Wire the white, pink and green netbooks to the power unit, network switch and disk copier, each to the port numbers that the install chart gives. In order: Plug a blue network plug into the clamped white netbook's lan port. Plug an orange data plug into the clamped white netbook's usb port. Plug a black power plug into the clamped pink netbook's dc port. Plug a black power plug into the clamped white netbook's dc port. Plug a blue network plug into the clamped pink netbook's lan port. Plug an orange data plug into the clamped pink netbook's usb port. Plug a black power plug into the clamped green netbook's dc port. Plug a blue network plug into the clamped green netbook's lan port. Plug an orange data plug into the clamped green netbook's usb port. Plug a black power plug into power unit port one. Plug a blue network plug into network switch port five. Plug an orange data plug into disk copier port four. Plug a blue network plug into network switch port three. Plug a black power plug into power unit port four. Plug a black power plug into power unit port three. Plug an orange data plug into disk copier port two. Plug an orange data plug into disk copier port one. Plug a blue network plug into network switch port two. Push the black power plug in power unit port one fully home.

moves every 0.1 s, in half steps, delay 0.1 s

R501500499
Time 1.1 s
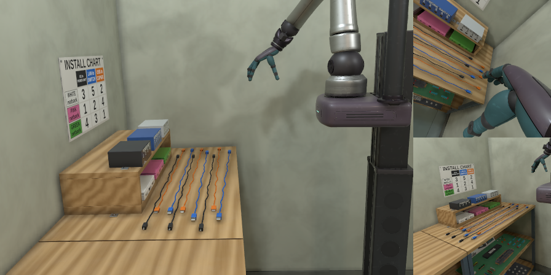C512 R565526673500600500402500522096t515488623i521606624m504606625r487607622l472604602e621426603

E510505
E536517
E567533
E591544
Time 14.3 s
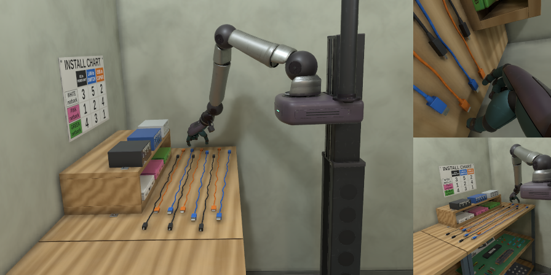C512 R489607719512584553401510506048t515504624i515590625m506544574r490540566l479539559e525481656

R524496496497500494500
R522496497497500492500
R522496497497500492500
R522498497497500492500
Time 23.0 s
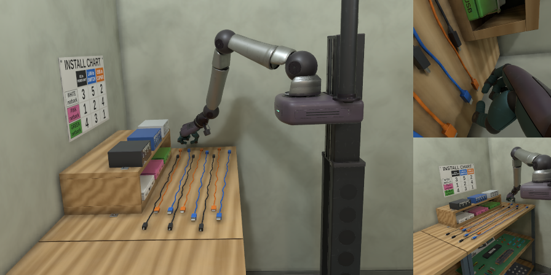C512 R477608721497582557400500494009t518530606i518564607m506544574r490540566l478539560e525486659

hold
R502510498
R502522498
R504536497
R504540497
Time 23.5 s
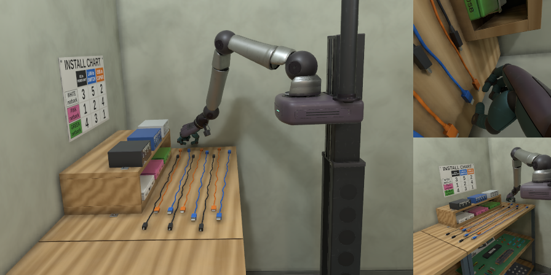C512 R477609721497582557400500494011t517528607i518565608m506543574r490540566l478539560e525487659

R502536498
R502530498
R502522498
R502518498
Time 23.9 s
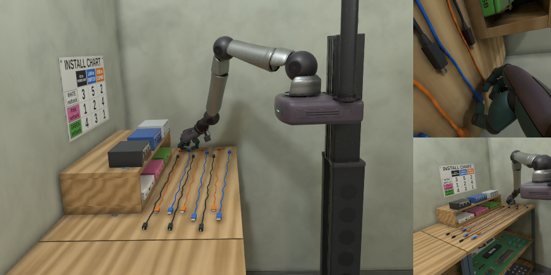C512 R477616721497582557400500494011t517528607i518565608m506543574r490540566l478539560e523493660

R502510500
hold
hold
Rt500505500i500496500
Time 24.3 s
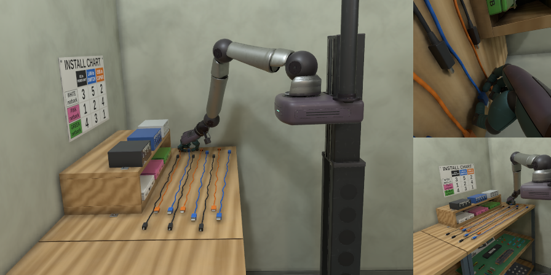C512 R477618721496582558400500494011t517528606i518565607m506543574r490540566l478539560e523495660

hold
Ri500496500
R504504497i501496501
Ri501496501
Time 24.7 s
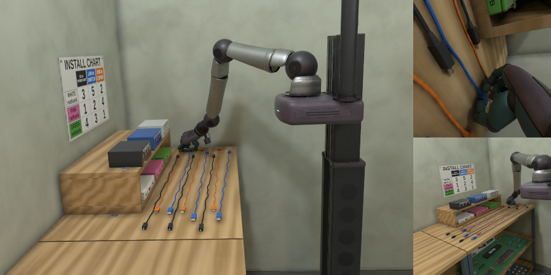C512 R477618721496582558400500494005t517533606i518562607m506543574r490540566l478539560e523495660

Rt501502500i501496501
Rt501500499i500498499
Rt501505497i501494497m500500497r500500497l501500498
Rt501510494i501490494
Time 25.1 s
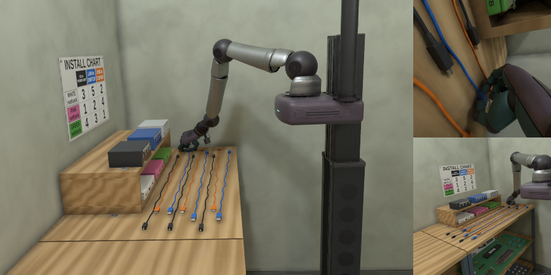C512 R476617721496582558400499494004t517533606i518560607m506543574r490540566l478539560e523495660

Ri502490495m500500497r500500497l501501497
Rt501511495i502489495m500500497r500500497l501500497
Rm500500497r500500497l501500497
R506500497i502488495m500500497r500500497l500500498
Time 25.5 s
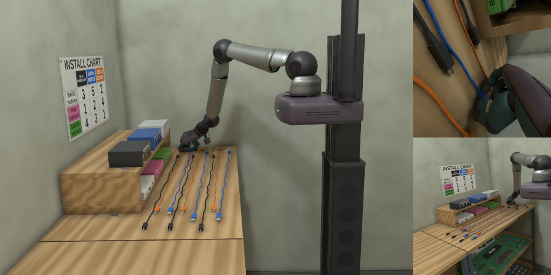C512 R476618721496582558400499494003t517534606i518560607m507544570r490540562l479539556e523495660

R506490499m500500497r500500497l500500498
R506478497
R502464490t501512494m500500497r500501497l500501498
R500458474500498500500t501508496i502492495m500500497l500501498
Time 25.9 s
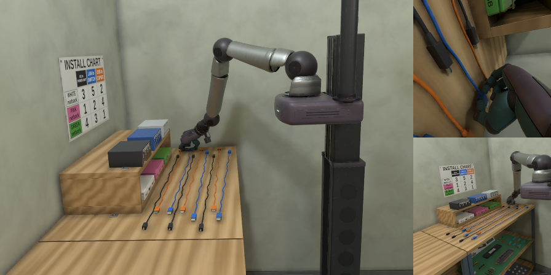C512 R477616721497582557400500494003t517534606i518559608m507544566r490540559l479539554e523494660

R497464444t501505498i501495497
R499476417500494500500m500501498r499501499l500501499
R503480398500482500500l500501499e486460462
R509474399500470500500m500501499r500501499
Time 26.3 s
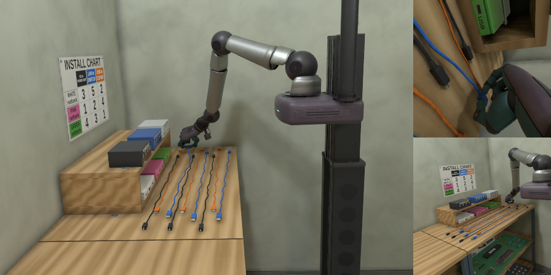C512 R476611711495582557400500492003t518533606i518559608m507544563r490541557l478541552e522487655

R515468411500458500500
R514466423498454500500t500506497i501494497r500502499
R516466433498452500500t500507496i501493496
R517464437498452498500t501509496i502491495
